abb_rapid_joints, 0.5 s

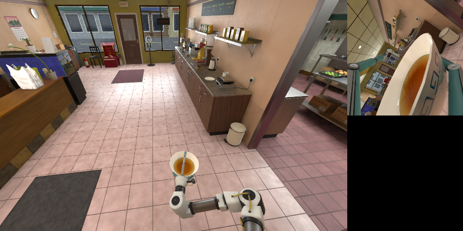R joints 85 31 -116 117 -13 -101 -66, 692 -83 163, 98 -19 -5, -5 1 -100, 140, tips 0 -76 199, 66 38 199, -66 38 199. Torso joints 323. Base. Head 0 36. Camera 116 -6 984, 81 0 -59, 0 -100 0
MoveAbsJ [85.2,30.9,-115.9,117.0,-13.4,-101.0,-66.2], vmax, fine, tool0;
g_MoveTo 139.6;
Set_thumb [0.0,-76.0,199.2];
Set_index [65.8,38.3,199.4];
Set_middle [-66.1,38.3,199.4];
Set_torso [323.4];
Set_base [0.0,0.0,0.0];
Set_head [0.0,36.1];

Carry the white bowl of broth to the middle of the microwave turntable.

MoveAbsJ [85.3,30.9,-115.7,117.3,-13.1,-101.1,-66.4], vmax, fine, tool0;
g_MoveTo 124.2;
Set_thumb [0.0,-76.6,199.2];
Set_index [60.9,34.3,199.7];
Set_middle [-60.5,32.9,201.3];
Set_base [24.5,-25.8,-1.3];
